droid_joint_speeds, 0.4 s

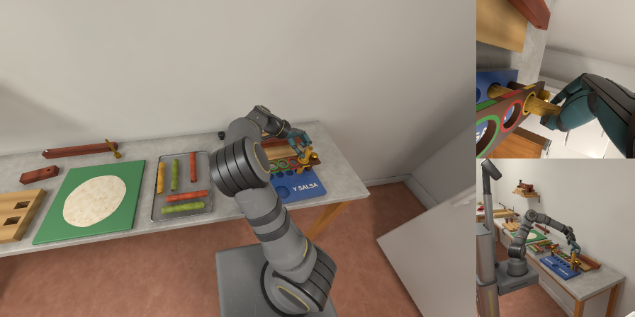R joints -44 41 -59 98 -29 68 46, 414 -169 132, -67 -41 -62, 50 -87 3, 11, tips 13 22 105, 12 55 106, 5 36 62. Torso joints 522. Base. Head -10 50. Camera 16 146 630, 63 -11 -77, -17 -99 0

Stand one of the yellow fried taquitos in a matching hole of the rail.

[0.01, 0.00, 0.00, -0.01, 0.00, 0.01, -0.01, 1.00, 0.002, 0.010, -0.003, 0.002, -0.006, -0.004, 0.000, 0.000, -0.006, 0.000, 0.000, 0.000, 0.000, 0.00, 0.00]
